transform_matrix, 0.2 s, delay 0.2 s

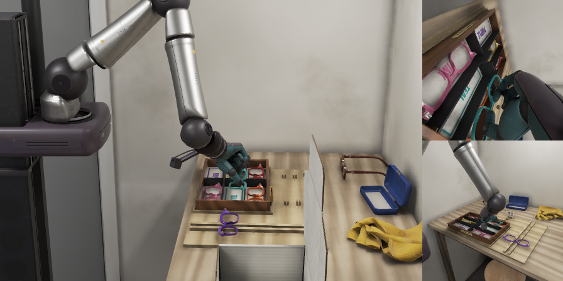R 529 -50 71, 61 -1 -79, 5 100 3, 9, tips 17 30 107, 18 63 109, 6 45 65, -10 42 58, -22 41 52. Base. Camera 469 -1728 731, -1 95 -31, 100 1 -1
matrix: -0.792 0.051 0.608 0.529 0.057 0.998 -0.010 -0.050 -0.608 0.026 -0.794 0.071; gripper: 0.009; thumb: 0.017 0.030 0.107; index: 0.018 0.063 0.109; middle: 0.006 0.045 0.065; ring: -0.010 0.042 0.058; little: -0.022 0.041 0.052
base: 0.000 0.000 0.000

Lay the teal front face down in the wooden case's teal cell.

matrix: -0.793 0.052 0.607 0.517 0.057 0.998 -0.011 -0.036 -0.606 0.026 -0.795 0.059; gripper: 0.005; thumb: 0.017 0.032 0.105; index: 0.019 0.058 0.106; little: -0.021 0.040 0.054
